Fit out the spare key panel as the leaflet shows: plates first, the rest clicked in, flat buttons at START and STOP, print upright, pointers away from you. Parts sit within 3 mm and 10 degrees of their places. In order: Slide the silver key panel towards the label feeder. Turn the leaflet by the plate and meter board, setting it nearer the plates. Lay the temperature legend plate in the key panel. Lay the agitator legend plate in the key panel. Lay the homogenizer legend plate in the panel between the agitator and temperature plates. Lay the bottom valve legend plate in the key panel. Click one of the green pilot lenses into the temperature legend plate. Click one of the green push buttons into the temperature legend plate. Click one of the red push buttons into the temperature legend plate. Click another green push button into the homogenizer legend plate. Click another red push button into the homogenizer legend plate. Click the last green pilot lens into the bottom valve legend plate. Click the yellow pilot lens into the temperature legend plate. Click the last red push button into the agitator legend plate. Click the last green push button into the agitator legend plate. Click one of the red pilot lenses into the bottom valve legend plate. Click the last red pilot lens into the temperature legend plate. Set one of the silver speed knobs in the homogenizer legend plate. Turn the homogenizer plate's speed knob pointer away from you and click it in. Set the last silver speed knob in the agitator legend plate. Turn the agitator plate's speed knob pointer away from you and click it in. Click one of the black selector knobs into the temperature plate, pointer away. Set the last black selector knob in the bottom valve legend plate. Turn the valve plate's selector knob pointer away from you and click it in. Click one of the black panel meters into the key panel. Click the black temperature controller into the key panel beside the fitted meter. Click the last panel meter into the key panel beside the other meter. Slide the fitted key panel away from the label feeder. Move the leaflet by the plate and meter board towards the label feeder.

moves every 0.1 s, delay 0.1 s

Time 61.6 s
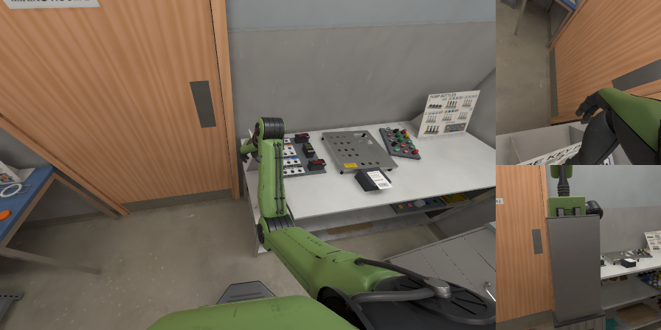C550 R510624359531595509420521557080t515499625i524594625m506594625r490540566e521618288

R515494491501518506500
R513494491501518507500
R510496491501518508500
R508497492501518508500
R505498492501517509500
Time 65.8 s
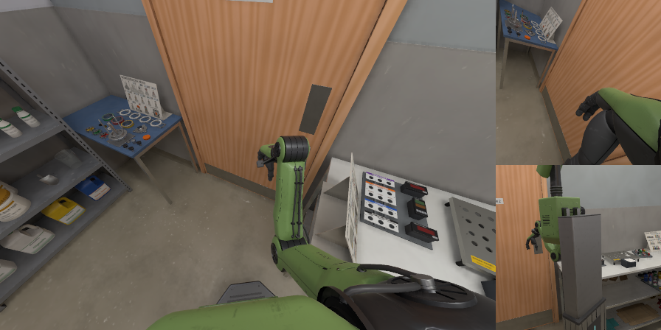C550 R519621349500600500475500597080t515499625i524594625m506594625r490540566e530626278

B507501588
B507501588
B507501588
B506501588
B506501587
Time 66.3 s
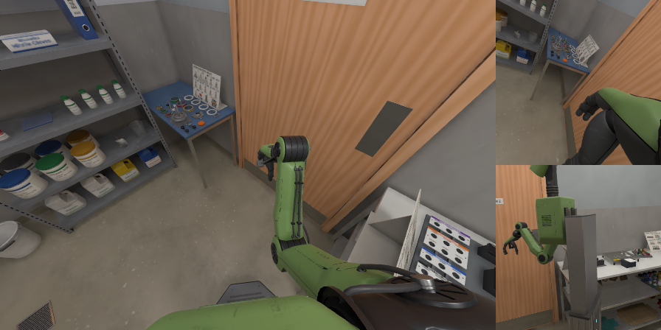C550 R519621349500600500475500597080t515499625i524594625m506594625r490540566e530626278

B506501586
B506501583
B506501581
B506500578
B506500575
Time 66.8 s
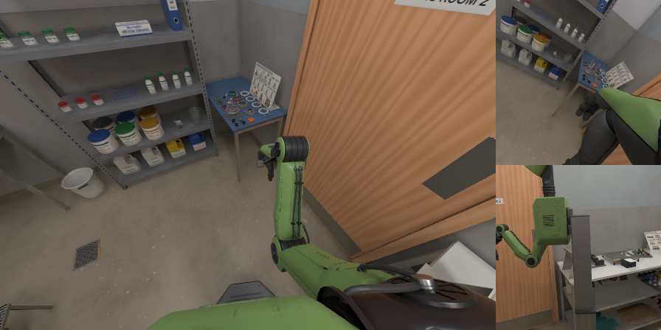C550 R519621349500600500475500597080t515499625i524594625m506594625r490540566e531626278

R500500500500500500500 B505500572
B505500568
B504500564
R500499499 B504500559
B504500554
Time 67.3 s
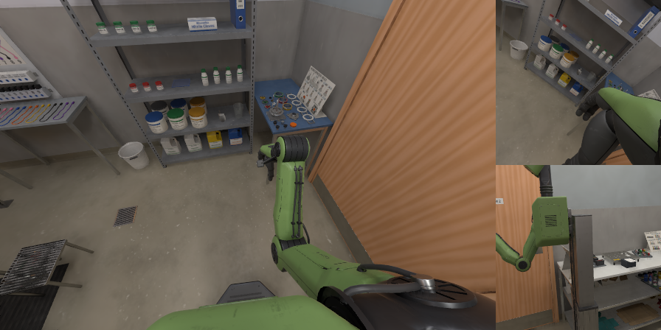C550 R519621349500600500475500597080t515499625i524594625m506594625r490540566e529626279

B504500548
R500500500 B503500544
B503500538
B502500532
B502500525
